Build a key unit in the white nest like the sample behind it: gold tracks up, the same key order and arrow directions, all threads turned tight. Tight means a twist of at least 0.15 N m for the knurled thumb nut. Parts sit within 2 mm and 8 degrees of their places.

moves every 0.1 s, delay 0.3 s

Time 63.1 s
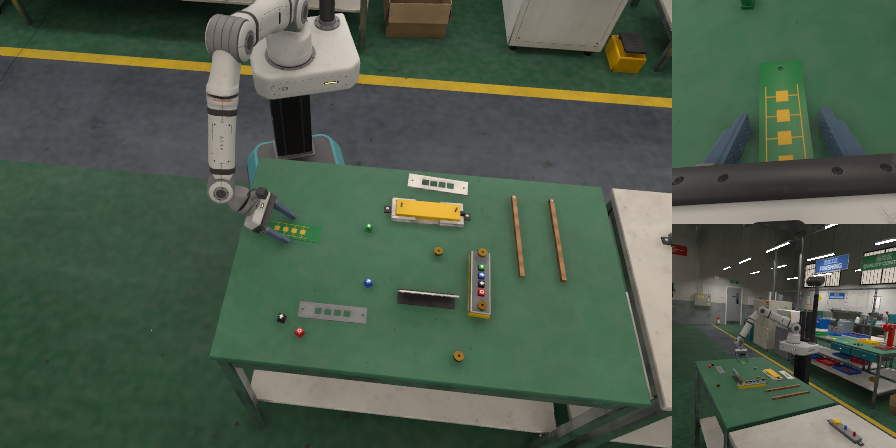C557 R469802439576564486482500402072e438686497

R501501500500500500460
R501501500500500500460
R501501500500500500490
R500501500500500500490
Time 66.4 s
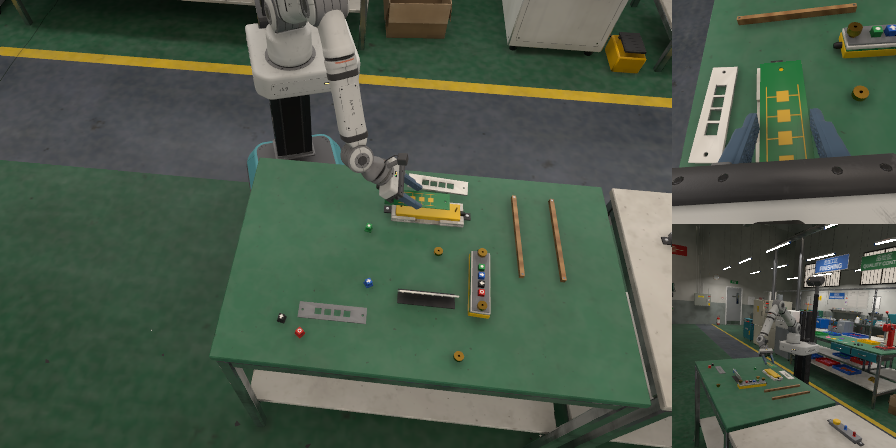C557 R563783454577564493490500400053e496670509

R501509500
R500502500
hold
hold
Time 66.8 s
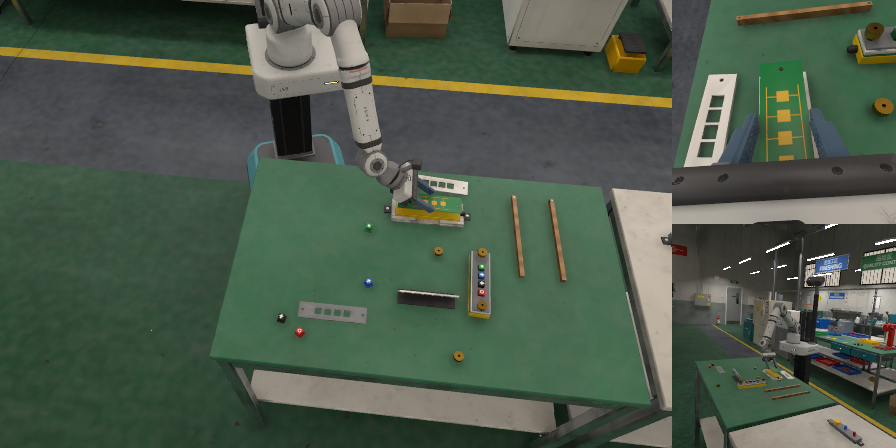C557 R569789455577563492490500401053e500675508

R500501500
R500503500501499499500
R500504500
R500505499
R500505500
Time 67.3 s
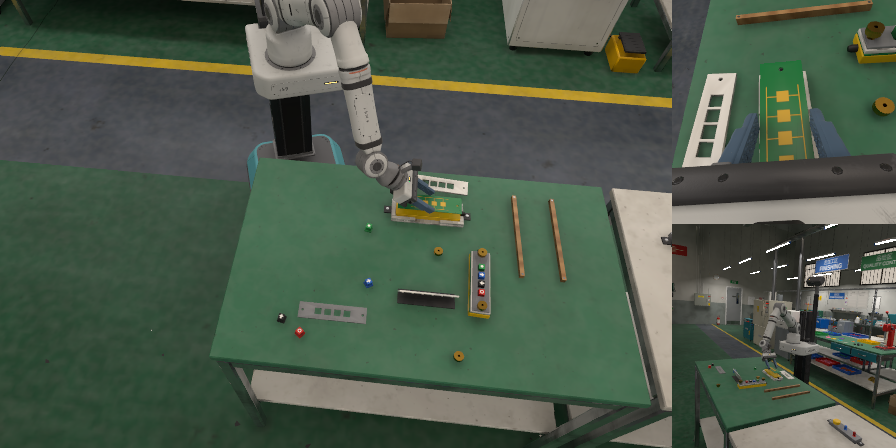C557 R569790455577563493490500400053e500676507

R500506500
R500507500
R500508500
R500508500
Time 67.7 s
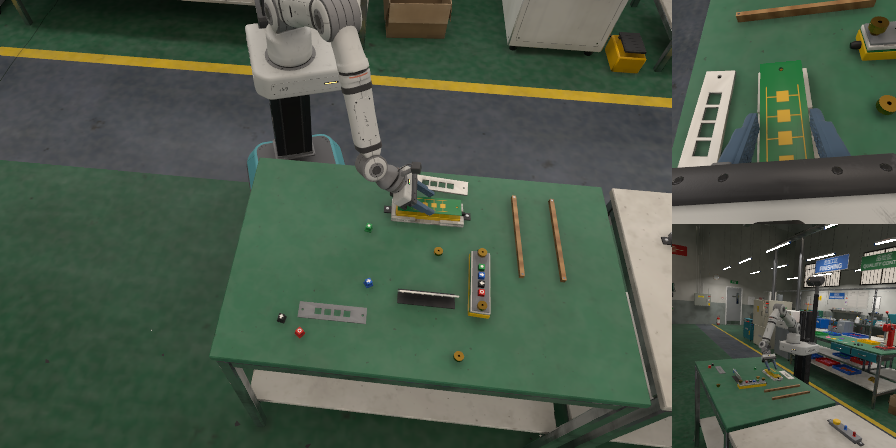C557 R569792455577563494491501400053e500678506

R499506500
R499503500
hold
R500501501
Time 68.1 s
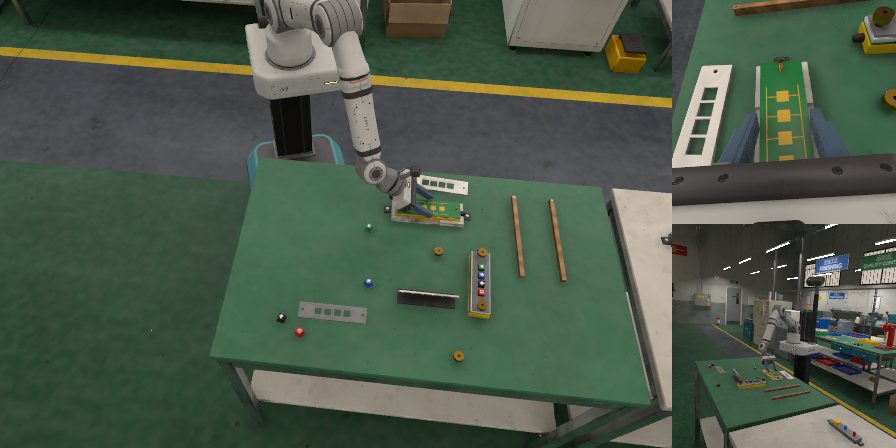C557 R569796455577563494491501400053e501681505

hold
R500501501501500501511
hold
hold
hold
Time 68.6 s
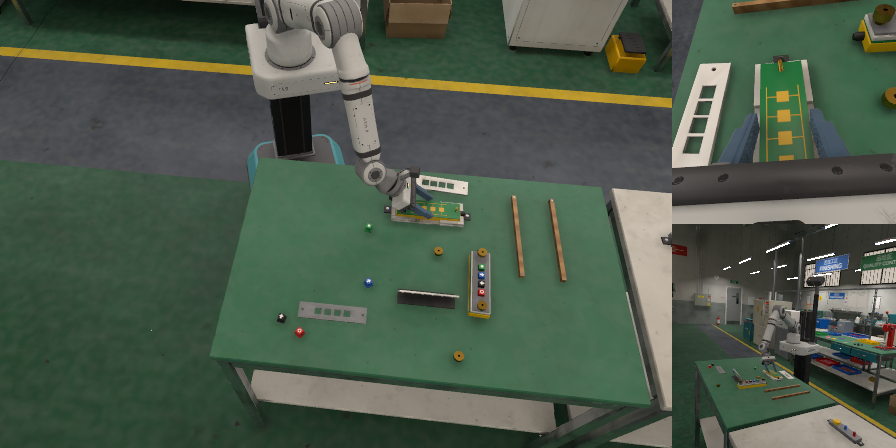C557 R569796455577563494491501400054e501680505

hold
hold
R500492500
R500483502
R502473510499501500500
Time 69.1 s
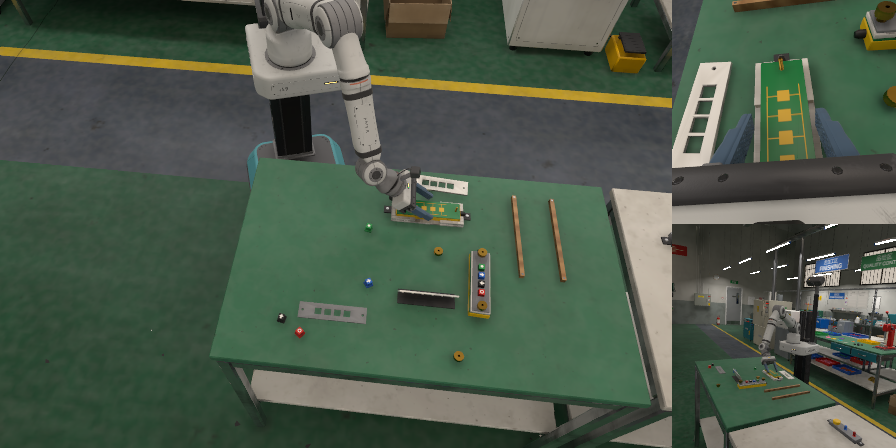C557 R569796455577563494491502400064e501681505

R506470520499502500504
R510478532500503500500
R512489541500503500500
R513500544500503500500
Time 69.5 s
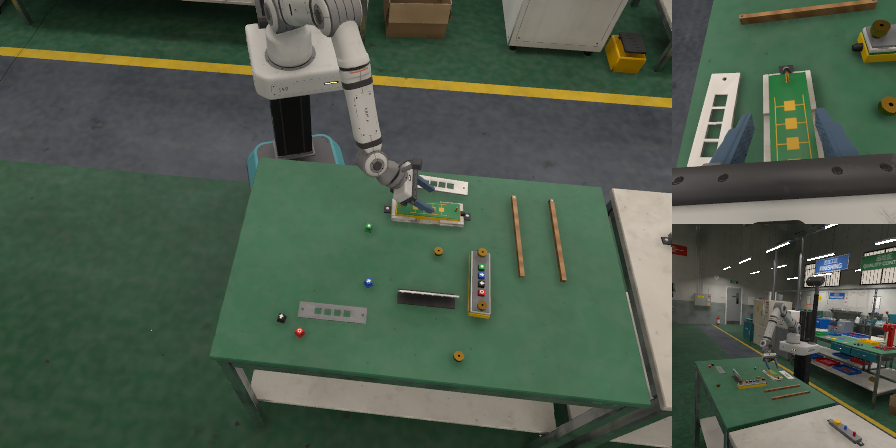C557 R570786459577563492489501401064e501671511

R512508542500503500500
R509518530500502500500
R505525517499502500500
R502524507
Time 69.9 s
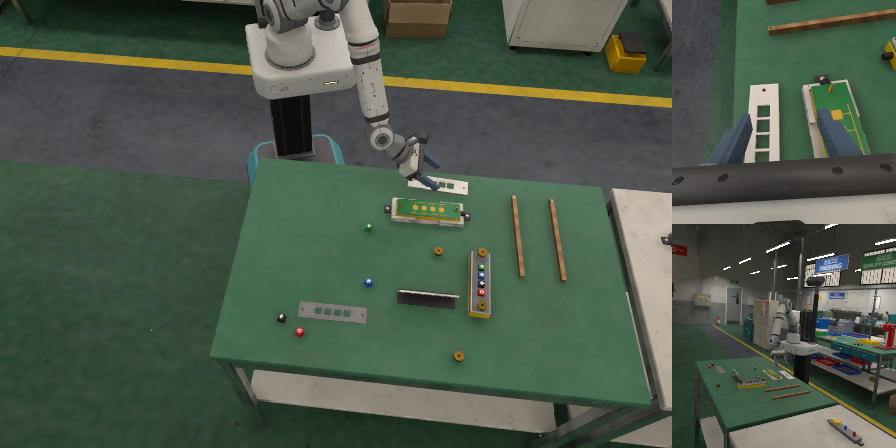C557 R575785477576563488484500401068e506664520

R501517503
R500508500
hold
R500500500
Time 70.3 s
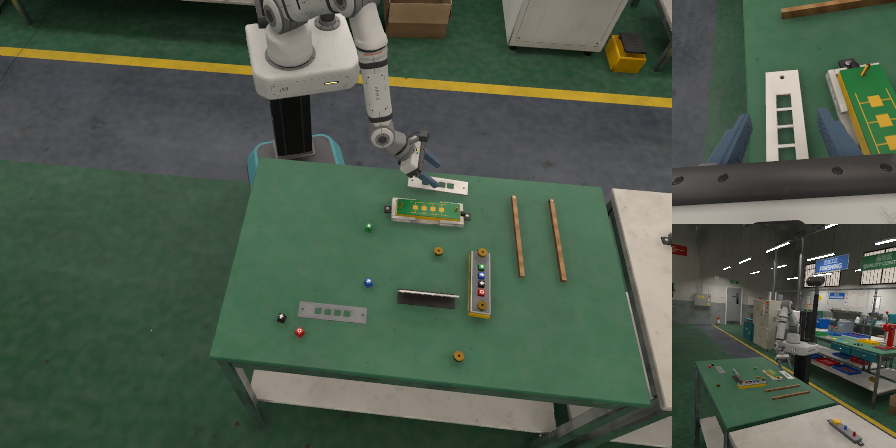C557 R577794482576563486483500402068e511670518

hold
R500501500
R505506499
R509512498
R508515499
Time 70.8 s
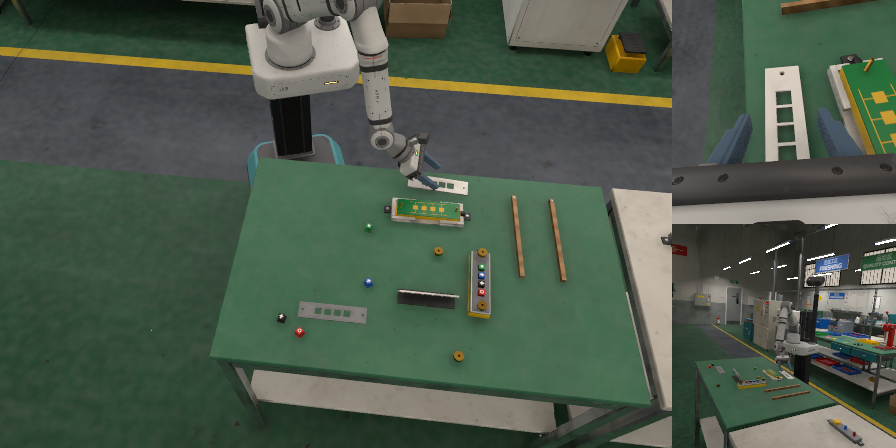C557 R577795482576563486483500402068e512671518

R504513499
R501506500
hold
hold
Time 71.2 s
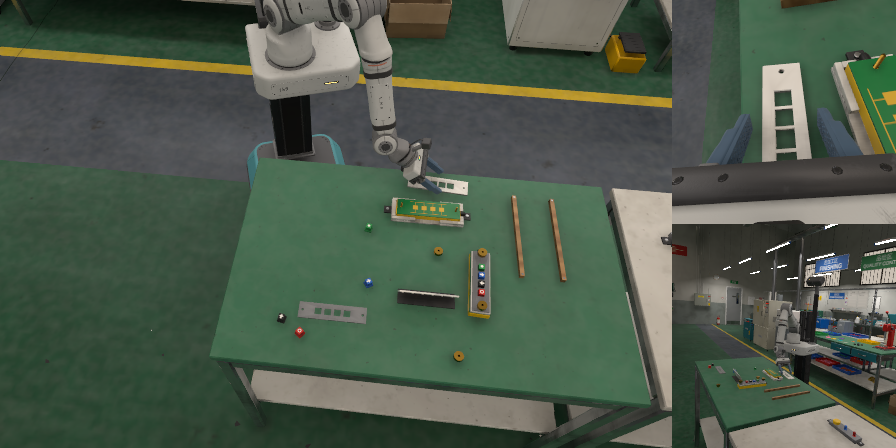C557 R579801481576563486483500402068e515676516

R500500500500500500460
R500500500500500500460
R500500500500500500460
R500499500500500500460
R500500500500500500460
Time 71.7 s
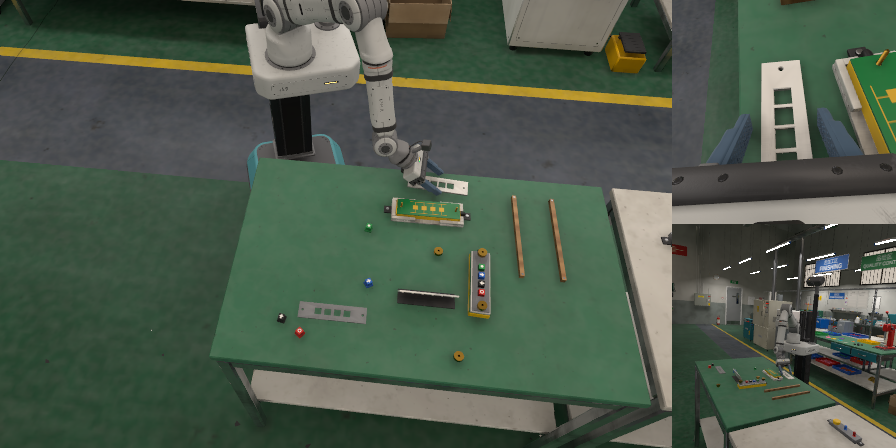C557 R580801481576563486483500402067e515677516

R500500500500500500490
R500500500500500500490
R500500500500500500490
hold
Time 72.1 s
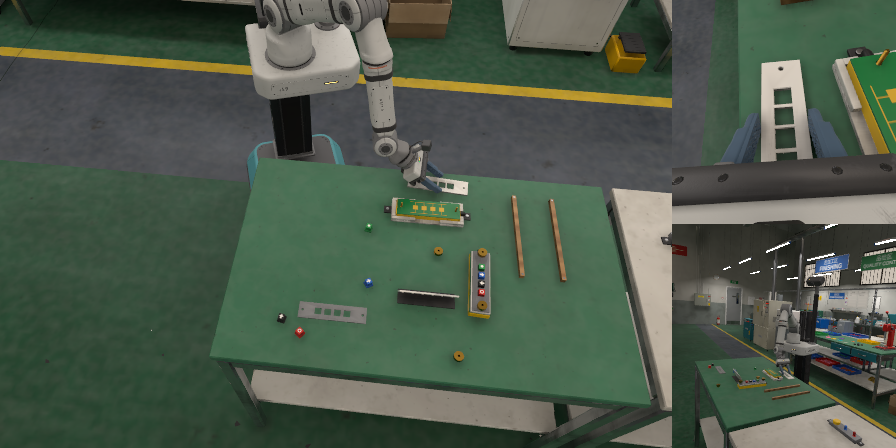C557 R580801481576563486483500402049e515677516

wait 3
R500491500
R499480500
R498467498500499500500
R497460494500498500500
R492464481500497500500
R486473467500497500500
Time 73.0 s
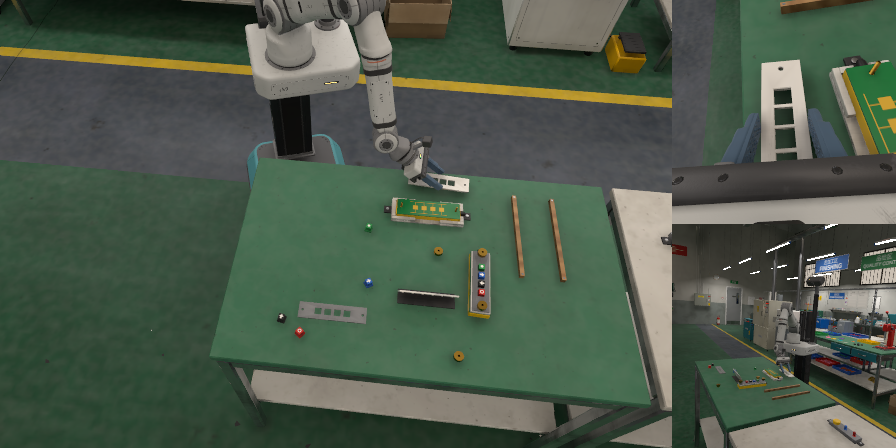C557 R579793481576563487483500401049e512670519

R483486457500497500500
R482497456500497499500
R484507462500498499500
R488513470500498500500
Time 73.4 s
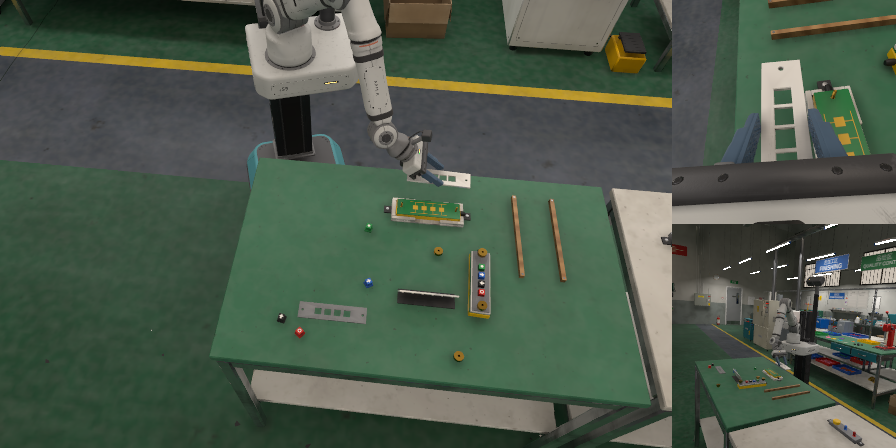C557 R574782468577563490487500401049e503665517

R494516483
R498515494
R499509499
hold
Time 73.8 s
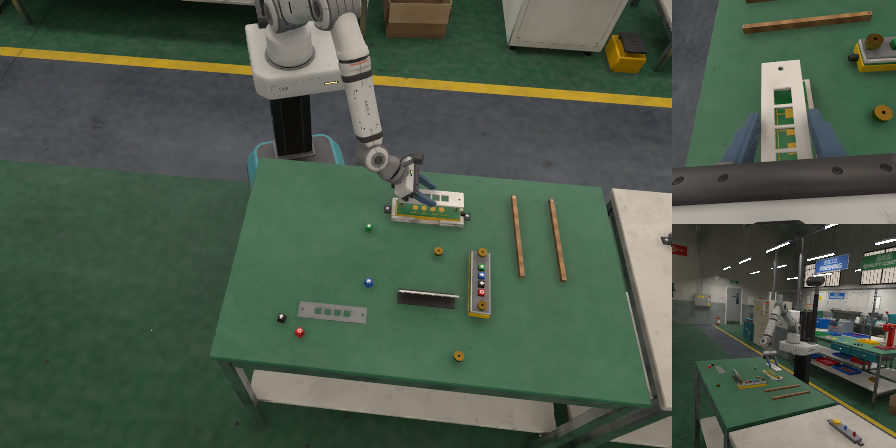C557 R569787455577563493491500400049e500673509

hold
hold
R501501501
R500502501
R500504500
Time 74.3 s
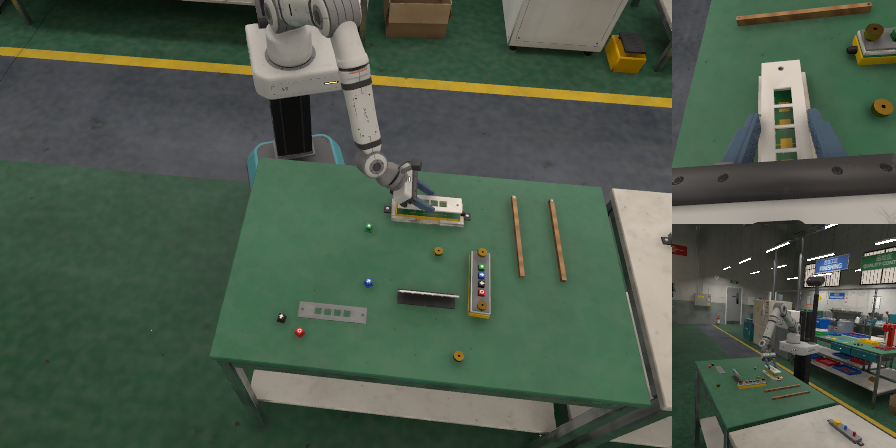C557 R569789455577563492490500400049e500675508

R500506500
R500508500
R500508500
R500508500
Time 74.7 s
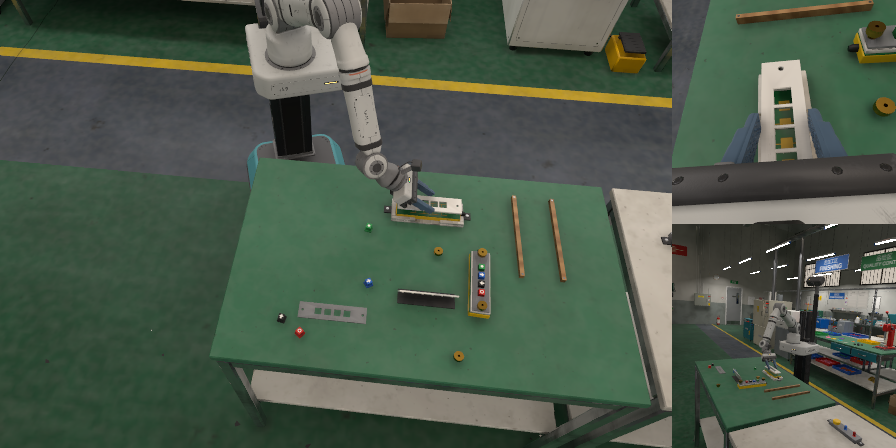C557 R569791455577563493490500400049e500677507

R500508500
R500505500
hold
hold
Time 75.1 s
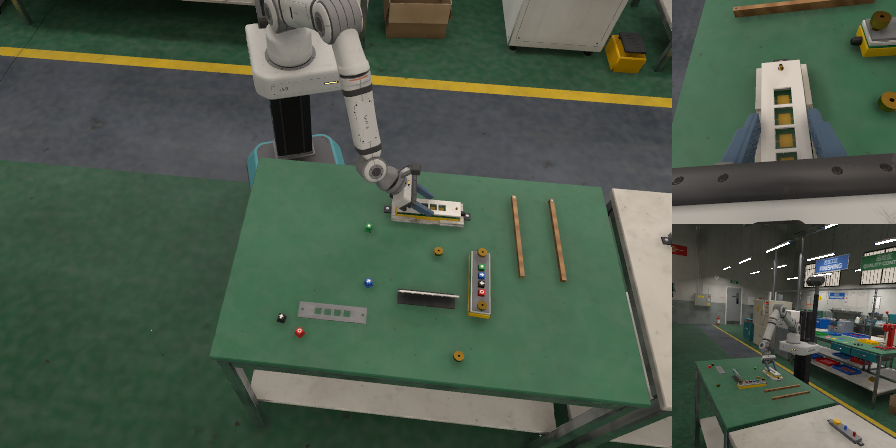C557 R569795455577563493490500400049e501679506

R500500501500500500511
hold
hold
R500500500
hold
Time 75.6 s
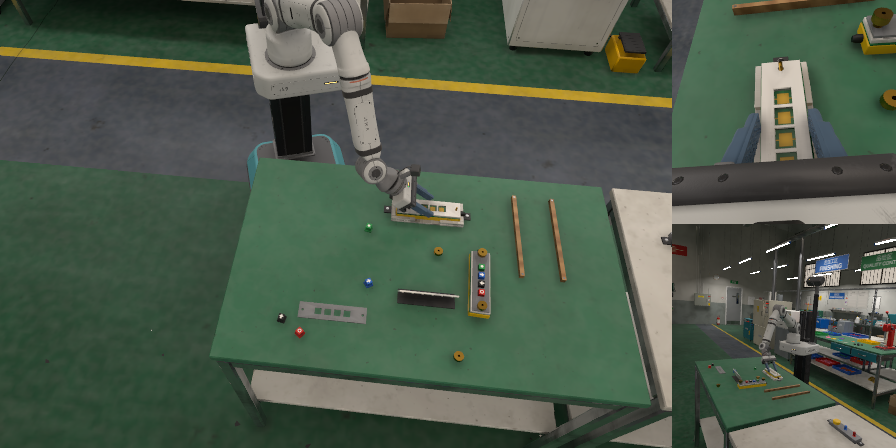C557 R569795455577563492490500400052e501680506

hold
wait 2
R500491500
R497481499
R486473497500502500500
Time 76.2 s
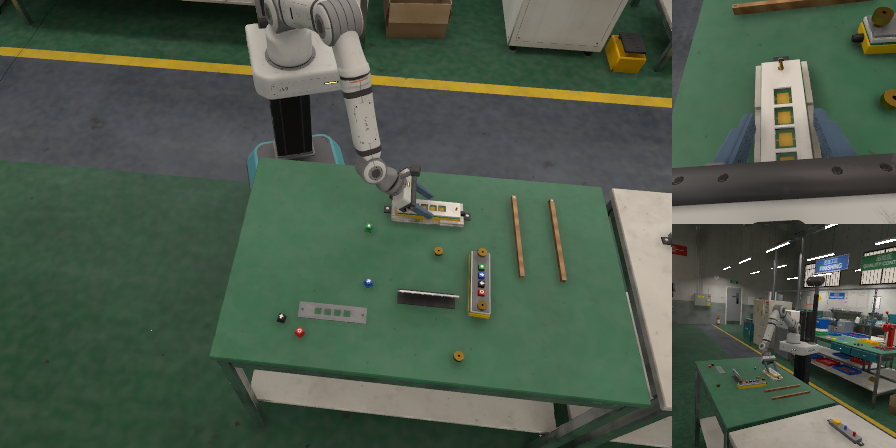C557 R569795455577563493490500400060e501680506

R473471493500504500476
R460479489500505500500
R453489487500506500500
R450497485500507500500
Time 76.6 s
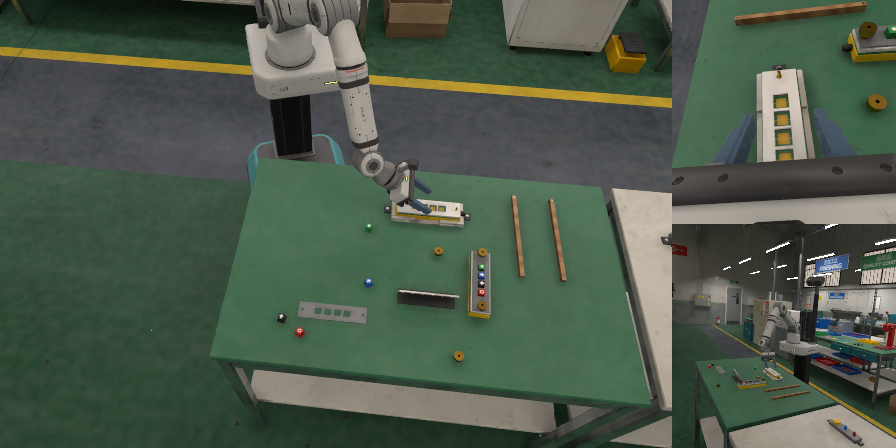C557 R563785453577563490487500401060e496671509

R450499485500507500500
R449501486500507500500
R451504486500507500500
R460512488500506500500
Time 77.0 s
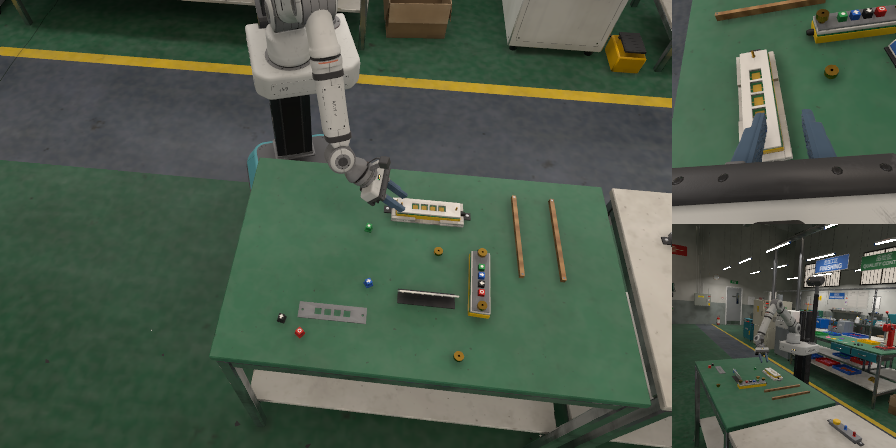C557 R542782447576563482478500403036e484667507

R471520491500504500500
R485521495500502500500
R495517498
R500510500
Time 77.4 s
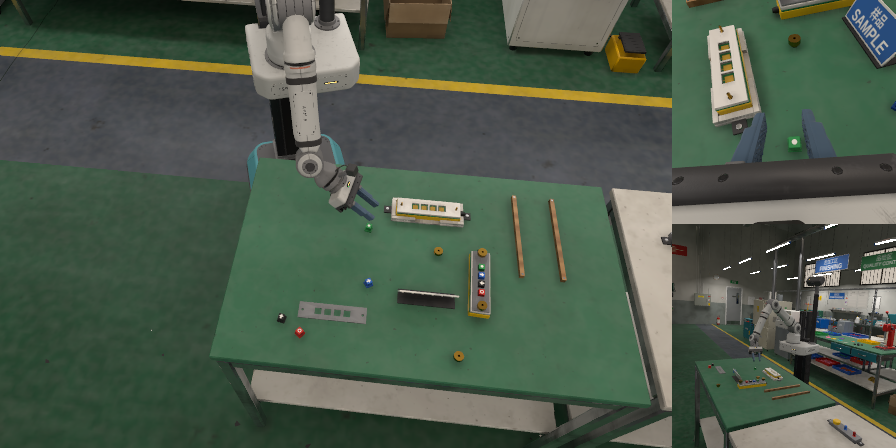C557 R524787442574563476469500405036e474670503

hold
hold
R500499501
R501501500
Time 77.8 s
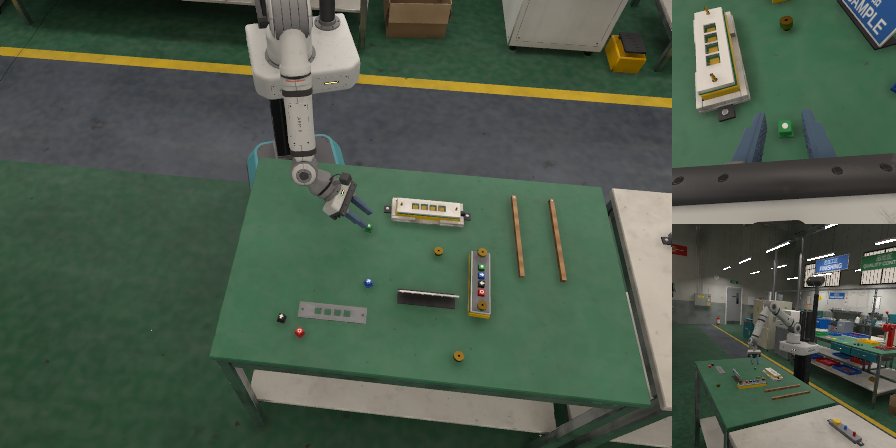C557 R523792441574563476469500405036e473673501

R505508499
R508516498
R507518498
R503515499
R501507500
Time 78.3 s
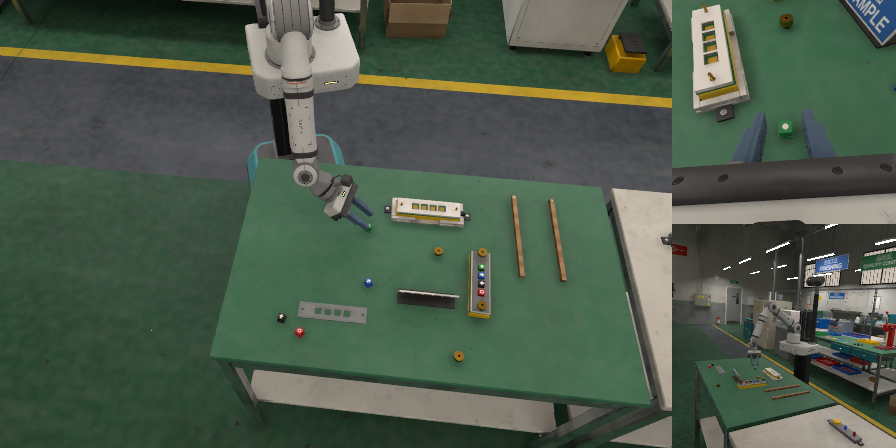C557 R525795441574563476469500405036e475676499

R500502500
hold
R500500500500500500476
hold
